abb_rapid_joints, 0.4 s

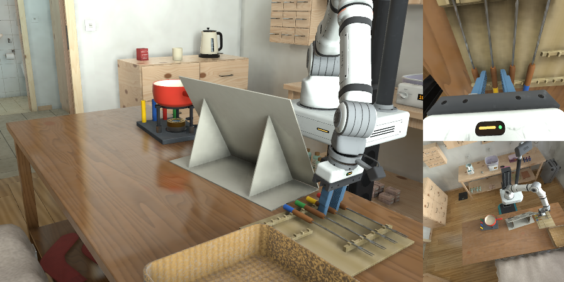R joints -48 50 96 -11 42 -34, 442 380 21, 0 -18 -98, 100 1 0, 30. Torso joints 513. Base. Camera 1126 914 449, -53 -79 -31, -83 55 1
MoveAbsJ [-47.8,50.5,96.0,-10.6,41.7,-34.4], vmax, fine, tool0;
g_MoveTo 30.2;
Set_torso [513.1];
Set_base [0.0,0.0,0.0];

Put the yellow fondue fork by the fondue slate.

MoveAbsJ [-47.8,50.6,96.0,-10.6,41.6,-34.4], vmax, fine, tool0;
g_MoveTo 0.2;
Set_base [0.2,0.0,0.0];
